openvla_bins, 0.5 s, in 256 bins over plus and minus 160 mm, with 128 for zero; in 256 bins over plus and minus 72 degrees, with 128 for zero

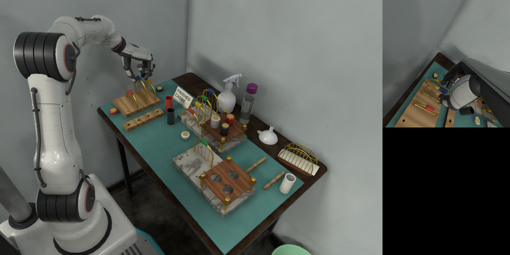R -236 -232 1169, -2 72 70, 78 -43 46, 29, tips 21 42 176, 33 91 178, 9 92 178, -14 57 94, -30 55 84. Base. Camera 808, 5 -73 -69

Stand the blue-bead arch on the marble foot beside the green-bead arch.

128 128 128 128 128 128 30 128 132 128 128 122 128 128 122 128 128 128 128 128 128 128 128 128 128
